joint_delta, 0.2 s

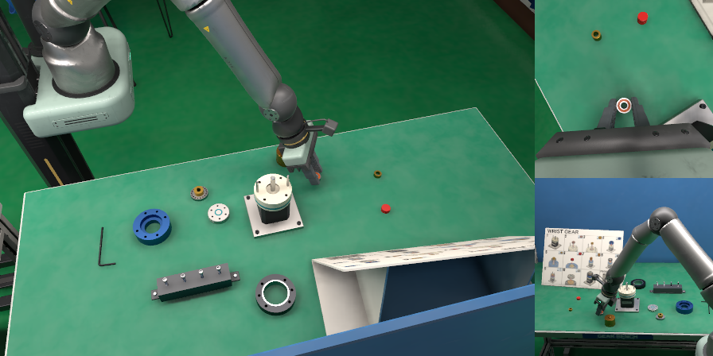R joints 45 47 9 101 -7 9 -7, 532 -369 19, 36 -19 -91, -46 -89 0, 26. Torso joints 522. Camera 291 -962 827, 13 60 -79, 97 -23 -2

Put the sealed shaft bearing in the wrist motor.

R519458518507501537489474
